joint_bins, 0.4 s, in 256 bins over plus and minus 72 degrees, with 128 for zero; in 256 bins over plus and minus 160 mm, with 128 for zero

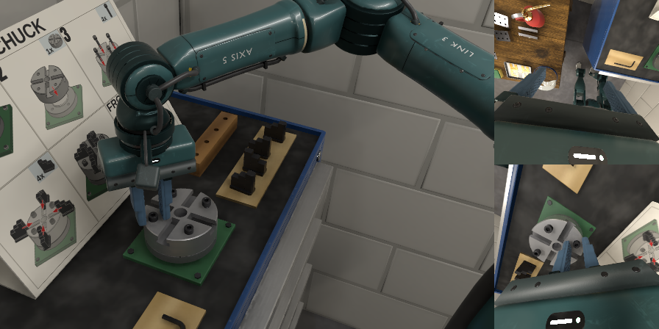R joints 103 27 -105 82 -77 83 96, 524 -127 77, 0 0 -100, 69 73 0, 22. L joints -32 138 50 92 130 -95 37, 435 259 285, 0 0 -100, 0 -100 0, 110. Torso joints 443. Base. Camera 245 276 552, 27 -73 -63, -92 -38 6

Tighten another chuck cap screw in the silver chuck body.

125 129 133 128 124 131 44 51 128 128 128 128 128 128 128 255 128 128 128 128
